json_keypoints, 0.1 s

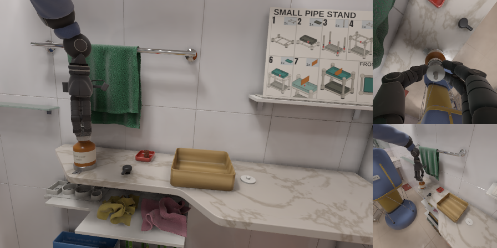R 476 240 142, 1 0 -100, 24 -97 0, 30, tips 0 -27 176, 15 25 177, -15 26 178. Camera 702 -460 345, 17 95 -25, 98 -16 7
{"arm": {"points": [474.8, 239.5, 261.9, 469.5, 264.2, 142.0, 481.5, 215.9, 141.8], "thumb": [0.0, -26.7, 175.8], "index": [15.2, 25.1, 177.1], "middle": [-15.2, 26.1, 177.6]}}

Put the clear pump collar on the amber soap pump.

{"arm": {"points": [476.8, 239.3, 260.1, 481.0, 256.7, 140.1, 474.1, 222.2, 140.1], "thumb": [0.0, -13.9, 171.9], "index": [15.2, 17.6, 175.1], "middle": [-15.2, 14.9, 174.5]}}
